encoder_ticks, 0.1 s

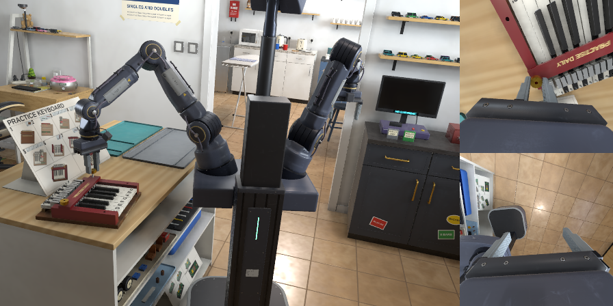R joints 32 -9 2 104 -18 76 -27, 285 -426 1108, 0 0 -100, 0 -100 0, 110. L joints 63 22 -59 97 32 57 101, -56 602 943, -1 -3 -100, -78 62 -1, 23. Torso joints 535. Base. Camera -1402 216 1544, 93 -8 -35, -5 -100 8
2410,1947,2071,3228,1849,2909,1742,110,2761,2300,1382,3157,2413,2692,3193,23,535,0,0,2048

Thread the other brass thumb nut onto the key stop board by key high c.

2410,1947,2071,3228,1849,2909,1742,110,2767,2310,1387,3157,2419,2690,3190,0,535,0,0,2048
